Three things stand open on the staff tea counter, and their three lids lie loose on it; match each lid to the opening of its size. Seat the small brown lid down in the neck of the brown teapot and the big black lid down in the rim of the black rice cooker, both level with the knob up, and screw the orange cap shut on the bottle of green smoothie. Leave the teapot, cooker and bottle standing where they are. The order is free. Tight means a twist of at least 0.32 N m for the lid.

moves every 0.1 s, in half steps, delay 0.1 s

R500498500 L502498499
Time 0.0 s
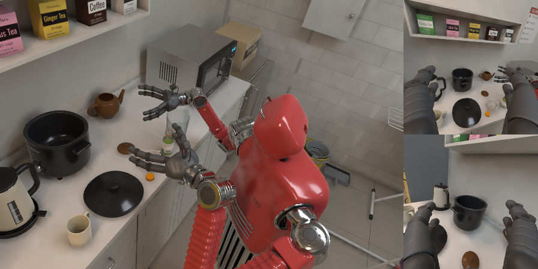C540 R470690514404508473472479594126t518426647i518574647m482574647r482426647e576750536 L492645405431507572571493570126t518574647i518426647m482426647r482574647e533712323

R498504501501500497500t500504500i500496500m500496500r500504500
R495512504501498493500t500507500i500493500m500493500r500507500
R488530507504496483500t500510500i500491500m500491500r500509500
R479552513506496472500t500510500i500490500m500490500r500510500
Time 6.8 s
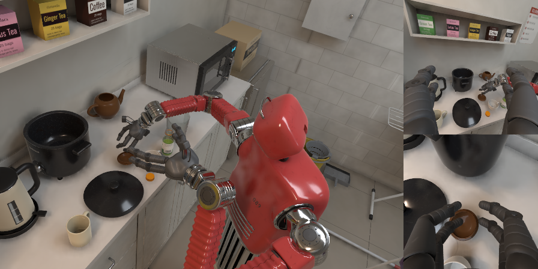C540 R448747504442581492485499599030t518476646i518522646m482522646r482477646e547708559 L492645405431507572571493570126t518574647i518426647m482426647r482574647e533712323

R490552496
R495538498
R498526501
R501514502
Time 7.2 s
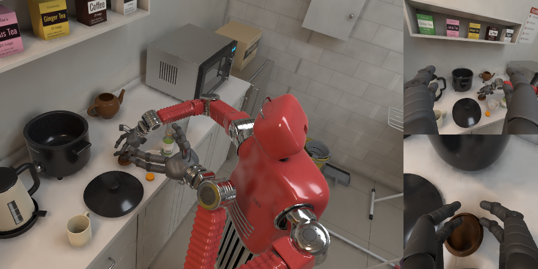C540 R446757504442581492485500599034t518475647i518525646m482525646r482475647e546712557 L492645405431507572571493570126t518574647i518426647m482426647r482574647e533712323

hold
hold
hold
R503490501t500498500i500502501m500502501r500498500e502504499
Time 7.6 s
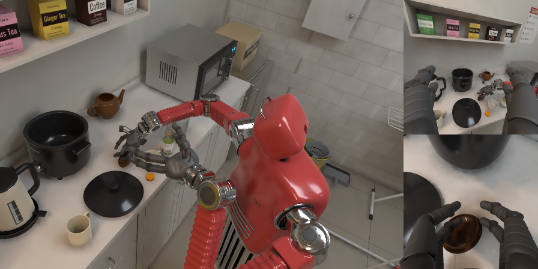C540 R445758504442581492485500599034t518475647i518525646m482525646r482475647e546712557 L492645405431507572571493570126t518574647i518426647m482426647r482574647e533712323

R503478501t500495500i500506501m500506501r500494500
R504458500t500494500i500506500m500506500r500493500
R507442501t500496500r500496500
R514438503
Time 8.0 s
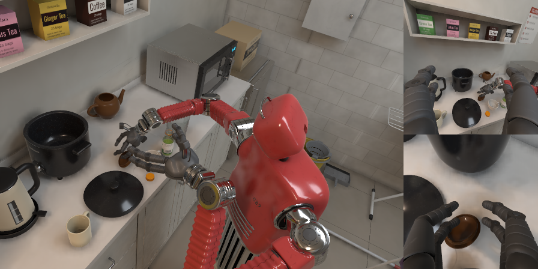C540 R446751504442581492485500599046t518469647i518531647m482531647r482469647e546709558 L492645405431507572571493570126t518574647i518426647m482426647r482574647e533712323

R520440503
R518454501
R512474502
R505486502
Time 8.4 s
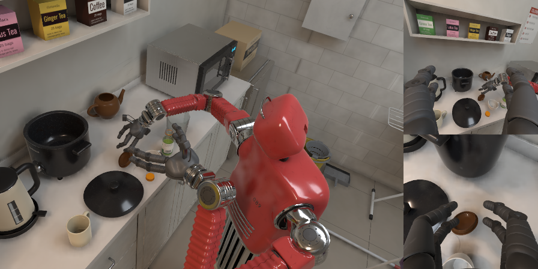C540 R449741504442581492485500599047t518469647i518531646m482532646r482469647e547707559 L492645405431507572571493570126t518574647i518426647m482426647r482574647e533712323

R503492501
hold
hold
hold
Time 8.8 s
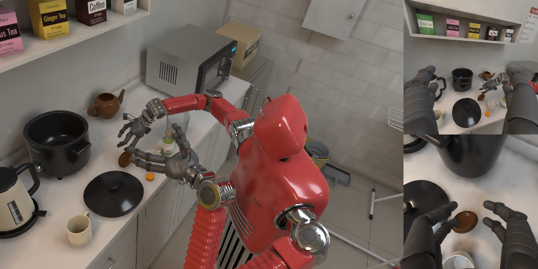C540 R450741504442581492485500599047t518469647i518531646m482532646r482469647e547707560 L492645405431507572571493570126t518574647i518426647m482426647r482574647e533712323

R501488497t500496500i500504500m500503500r500496500
R501474493498498501500t500493500i500507500m500507500r500493500
R502450484499496503500t500492500i500508500m500508500r500492500
R503432475499494503500t500495500
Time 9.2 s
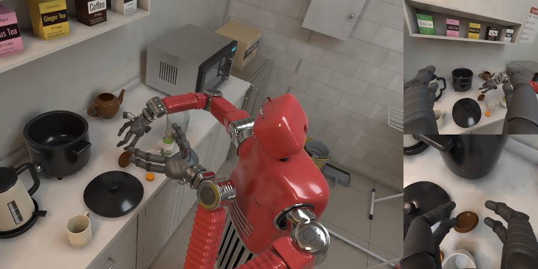C540 R450736502441580490484500599059t518462647i518537646m482537647r482463647e546705560 L492645405431507572571493570126t518574647i518426647m482426647r482574647e533712323

R504418466500492504500
R503414460500492504500
R503426449499492503500
R505442442499494503500e481350495
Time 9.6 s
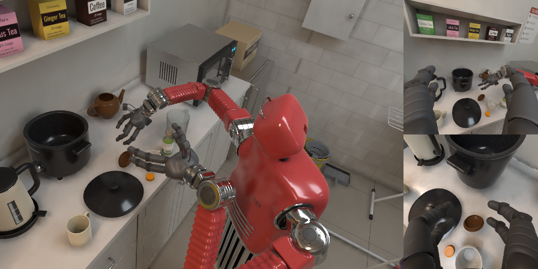C540 R450719494440579487478500598063t518460647i518540646m482540646r482460647e541685561 L492645406431507572571493570126t518574647i518426647m482426647r482574647e533712323

R506458429499494503500e476352477
R507476411499492503500
R504496403498490505500
R505518405498490505500
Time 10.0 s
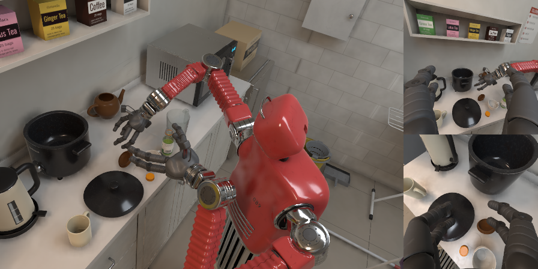C540 R451714476439577484474499597064t518460647i518540646m482540646r482460647e533656553 L492645405431507572571493570126t518574647i518426647m482426647r482574647e533712323

R506540412497490503500
R506560424497490503500
R505572442497490503500
R503572460498492505500
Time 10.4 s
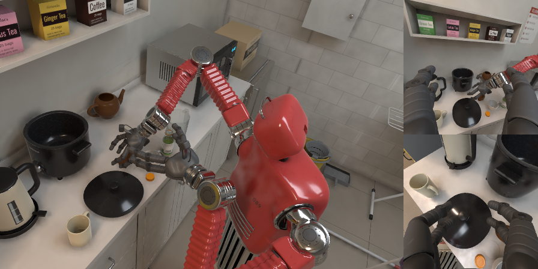C540 R452726459438576479467500594064t518460647i518540646m482540646r482460647e520649540 L492645405431507572571493570126t518574647i518426647m482426647r482574647e533712323

R503558475497494503500
R504536483 L503496501
R501516493499498503500
R501506497
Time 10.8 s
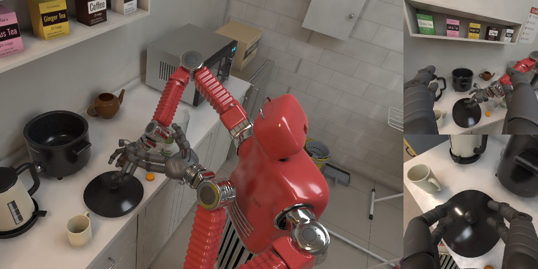C540 R452735455438575476465500593064t518460647i518540646m482540646r482460647e514652537 L492645405431507572571493570126t518574647i518426647m482426647r482574647e533711323

hold
R501500502
hold
hold
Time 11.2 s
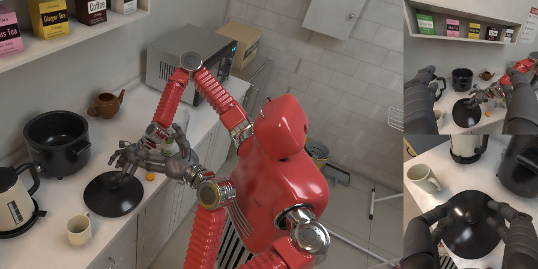C540 R452736455437574476464500593064t518460647i518540646m482540646r482460647e514653537 L492645405431507572571493570126t518574647i518426647m482426647r482574647e533711323

hold
R499506498t500504500i500497500m500497500r500504500
R495518498t500505500i500495500m500495500r500505500
R487538494t500505500m500495500r500505500
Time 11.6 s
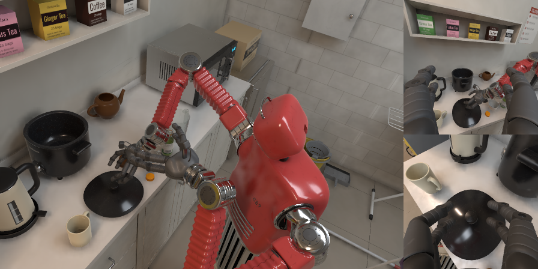C540 R452737455437574476464500593060t518462647i518539646m482539646r482462647e514653537 L492645405431507572571493570126t518574647i518426647m482426647r482574647e533711323

R483554494t500504500i500495500m500495500r500505500
R484556493t500511498i500485497m500485497r500515497
R490548496t500502500i500498500m500498500r500502500
R495534498t500497501i500503501m500503501r500497501
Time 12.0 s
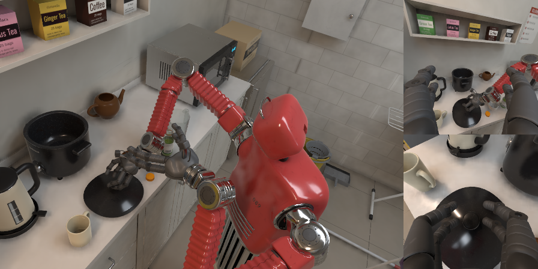C540 R448748453438574476464500593041t518471646i518528645m482528645r482473645e508658533 L492645405431508572571493570126t518574647i518426647m482426647r482574647e533711323

R498522501t500494501r500493501
R500510500t500497500
hold
hold
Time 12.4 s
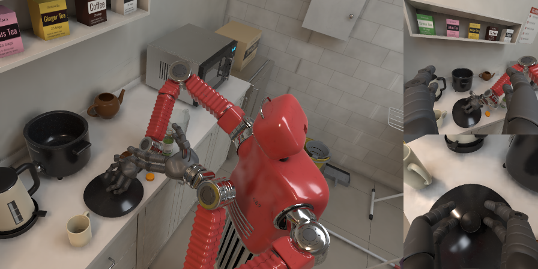C540 R447753453437574476464500593052t518466647i518534647m482534647r482466647e505662531 L492645405431507572571493570126t518574647i518426647m482426647r482574647e533711323

hold
Rt500504500i500496500m500496500r500503500
Rt500507500i500493500m500493500r500507500
Rt500510500i500490500m500490500r500510500
Rt500505500i500494500m500494500r500505500
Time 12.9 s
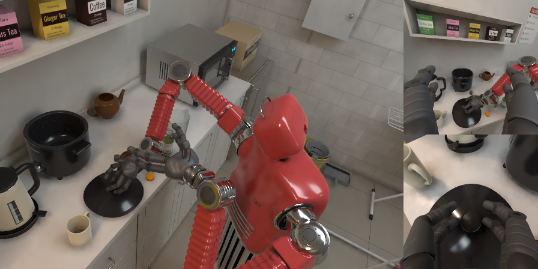C540 R448753453437574476464500593039t518473647i518528647m482528647r482472647e505662531 L492645405431507572571493570126t518574647i518426647m482426647r482574647e533712323

Rt500505500i500494500m500499500r500499500
Rt500502499i500496499m500494498r500505499
Rt500506498i500490497m500487496r500512497
Rt500510496i500484494m500480493r500520494
Rt500512496i500483493m500477492r500523492
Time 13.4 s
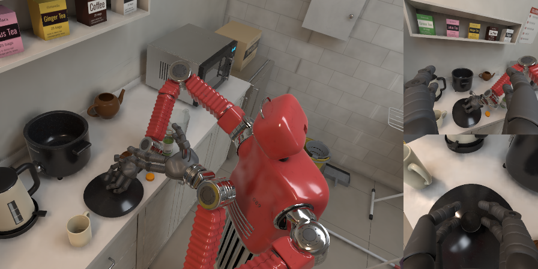C540 R448753453437574476464500593023t518479645i518518645m482527647r482473647e505662531 L492645405431507572571493570126t518574647i518426647m482426647r482574647e533712323

Rt500508497i500489495m500477492
Rt500503499i500496499m500478493r500521493
Rt500490505i500516507m500495501r500505501
Rt500489505i500517507r500506501
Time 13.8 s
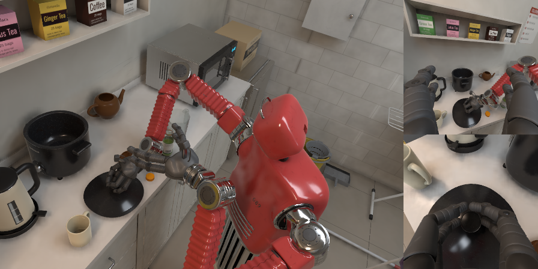C540 R448753453437574476464500593001t518488642i518506640m482526646r482473646e505662531 L492645405431507572571493570126t518574647i518426647m482426647r482574647e533711323

Rm500493500r500507500
R501498502m500492499r500509499
Rm500490498r500510498
Rr500511498
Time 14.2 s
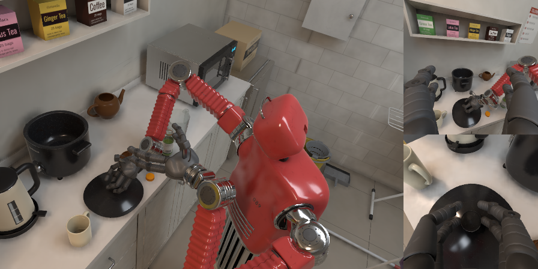C540 R448753453437574476464500593027t518478647i518521647m482527648r482473648e505662531 L492645405431507572571493570126t518574647i518426647m482426647r482574647e533711323

Rm500489497r500512497
Rm500488497r500513497
Rm500487496r500514497
Rm500486496r500514496
R500494500m500485496r500515496
R500490500m500485495r500516495
R501480497m500484495r500517495
R502466495m500483495r500518495
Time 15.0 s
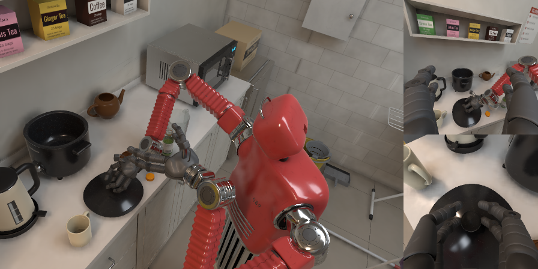C540 R447752453438574476465500593027t518478647i518521647m482527648r482473648e506661531 L492645405431508572571493570126t518574647i518426647m482426647r482574647e533712323

R502450495m500482494r500518494
R501434497m500481494r500519494
R501416497m500480493r500520493
R502402499r500521493
